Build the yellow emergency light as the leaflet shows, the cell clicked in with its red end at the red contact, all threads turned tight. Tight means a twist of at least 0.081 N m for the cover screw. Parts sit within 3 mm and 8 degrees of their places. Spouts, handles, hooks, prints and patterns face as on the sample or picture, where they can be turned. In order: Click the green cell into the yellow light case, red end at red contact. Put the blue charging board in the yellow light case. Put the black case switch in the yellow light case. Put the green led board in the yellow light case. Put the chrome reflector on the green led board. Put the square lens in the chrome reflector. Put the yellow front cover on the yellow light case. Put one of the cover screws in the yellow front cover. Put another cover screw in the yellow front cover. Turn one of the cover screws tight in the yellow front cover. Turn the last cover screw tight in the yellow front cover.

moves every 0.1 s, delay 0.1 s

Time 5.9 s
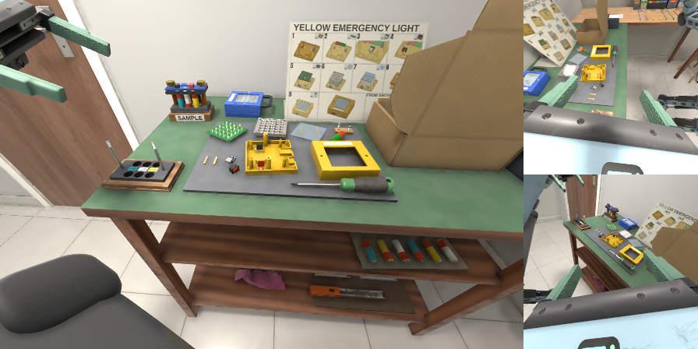C541 R561515261443535574562459567110e627559193 L433522329589544506494525403110e362560286

hold
R500498500 L500498500
R500494499e500493498 L500493499e500494500
R499487499e499487496 L500487499e500488500
R499481499e499481496 L500482499e500482499
R500477500e499477497 L499478500501500500500e499477499
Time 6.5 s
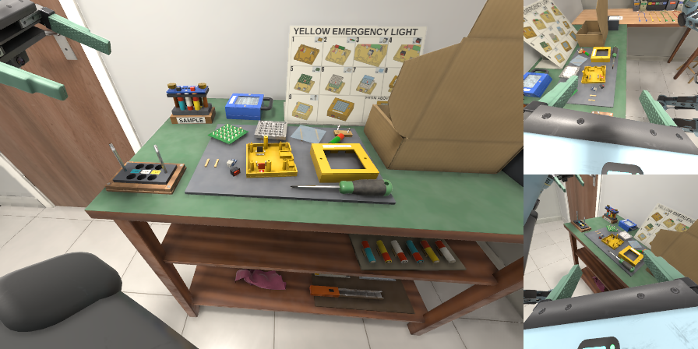C541 R561515261443535574562459567110e627560193 L434522329589544506494525403110e363561287

R500473500501500500500e499474499 L499473500e498473499
R500473499e499475500 L500473500e498472499
R500478499e499479499 L500478499e499477498
R500481500e498480498 L500480499e499480498
R500479500e498478498 L500479500e499478498
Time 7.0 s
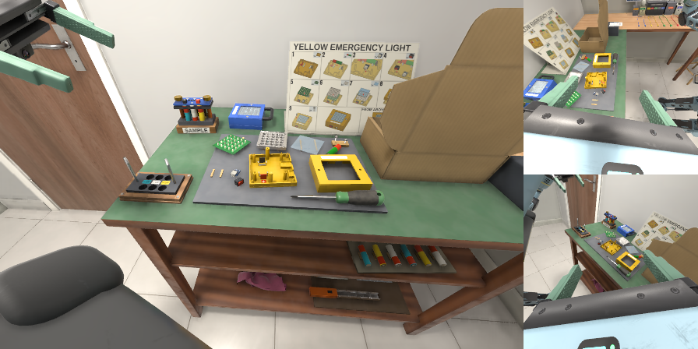C541 R562513264443534575562458567110e628558195 L435520332589544506494525403110e363559289

R500480500e498479497 L500480500e499479498
R499480499500500499500e498479497 L500480500e499479497
R499479499e498478496 L500478500e498478497
R500478499e498478496 L499478499501500500500e498477496
R500479500e497479496 L499479499e498478496
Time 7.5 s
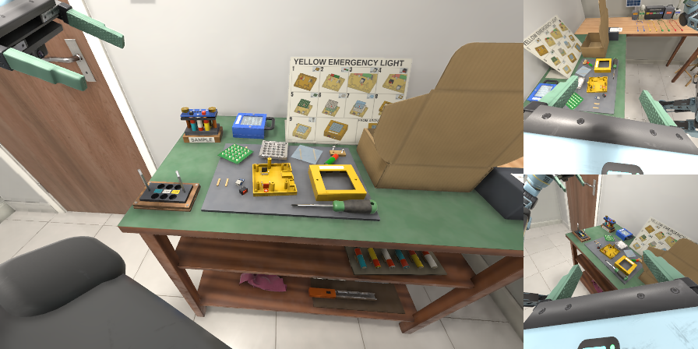C541 R564514267443535575561457566110e629559198 L437520335590544506494526404110e365559291

R500478500e497478494 L500479500e498476495
R500478500e496477493 L500478500e497474495
R500479500e496478492 L500479500e497474494
R500480501e495479492 L500480500e497474493
R501484501e494481489 L501484501499500500500e497475492
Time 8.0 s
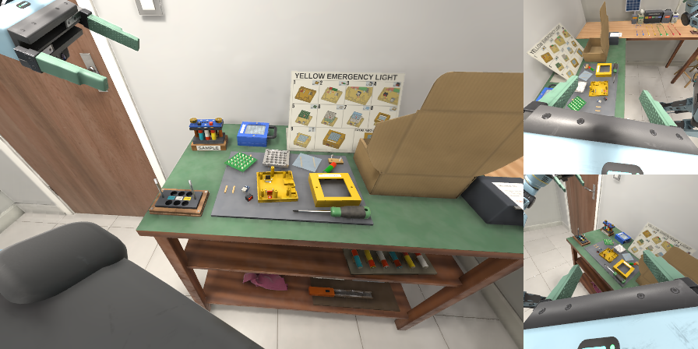C541 R567516274443535575561457566110e631561202 L440523342590544507494526404110e367560296

R501491502499500501500e494486488 L501491503e497480493
R502498503e496493492 L501498504499500500500
R502502503 L501503503499500501500
R501502502499500500500 L501502501
hold
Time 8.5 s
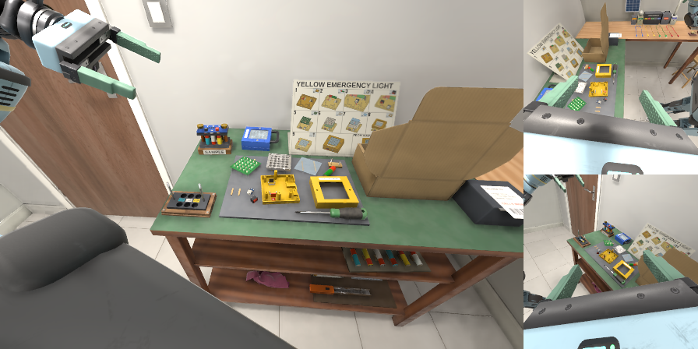C541 R571522281443535574562459567110e631563203 L444529349589545505494524403110e368559298

hold
hold
hold
L500499501500499500500
L501500504501498500500
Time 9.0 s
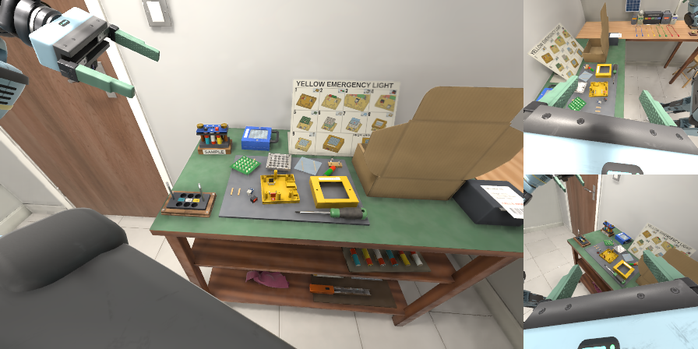C541 R571521281443535574562459567110e631563203 L444528349589545506494525403110e368559298

L502502507502498500500
L504503509502497500500e502505502
L504503512503495500500
L505504516504495500500
L505505518505494500500e503504503
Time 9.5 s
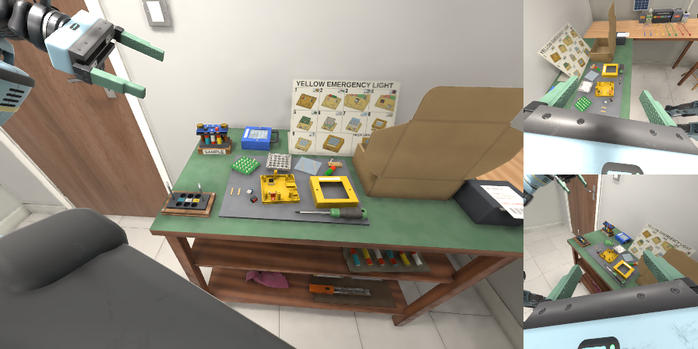C541 R571521281443535574562459567110e631563203 L445529354589544513500529404110e369560299

L506506520506493500500e504508504
L507506523507492500500e504506504
L508506525508492500500e504503505
L508505526509492500500e504503505
L509506527510491500500e505506505
